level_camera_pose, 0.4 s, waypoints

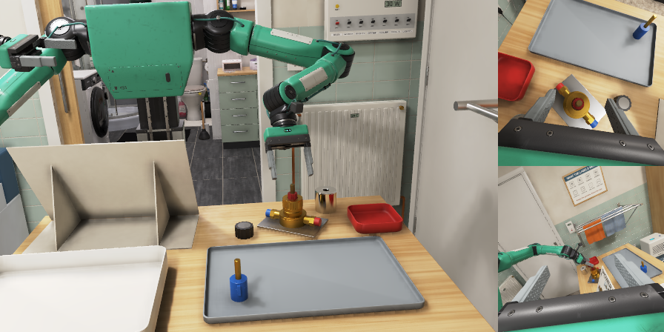R -436 78 1085, 100 7 -5, -6 23 -97, 110. L 93 403 1107, 10 82 -56, -98 0 -18, 84. Base. Camera 551, -1 32 95, 100 4 0
R391520521600507495494523403110 L523601527510582444402500482084 B500500500

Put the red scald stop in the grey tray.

L524609527510582444402500482046
